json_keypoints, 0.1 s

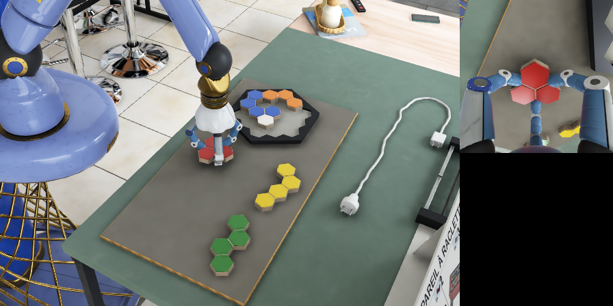R 465 78 24, 0 0 -100, 99 -11 0, 43, tips 0 -31 136, 26 12 132, -25 13 132. Base. Camera 728 -795 864, -19 71 -68, 97 26 0
{"arm": {"points": [465.3, 77.7, 144.0, 434.3, 81.8, 24.0, 496.6, 74.7, 24.0], "thumb": [0.0, -31.0, 136.1], "index": [26.3, 12.5, 132.2], "middle": [-24.7, 13.0, 132.4]}, "base": [0.0, 0.0, 0.000]}

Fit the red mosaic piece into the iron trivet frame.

{"arm": {"points": [471.7, 83.1, 158.7, 448.0, 85.2, 38.7, 495.7, 81.9, 38.8], "thumb": [0.0, -17.0, 130.1], "index": [4.3, 5.5, 119.2], "middle": [-3.7, 4.0, 119.4]}, "base": [0.1, 0.2, 0.000]}
